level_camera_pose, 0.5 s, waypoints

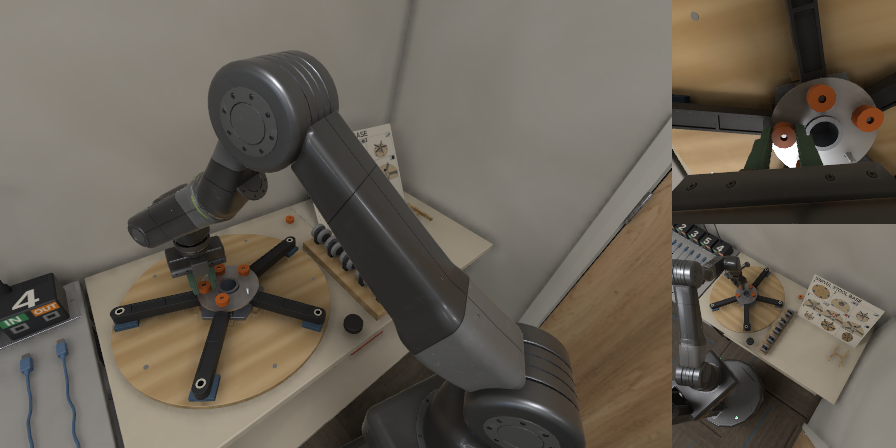R -262 579 483, 0 100 0, 85 0 52, 28. Base. Camera 641, 5 61 79, 100 -9 0
R434645371500600500585500552028 B500500500

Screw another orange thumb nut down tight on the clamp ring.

R434645371500600500583500444015
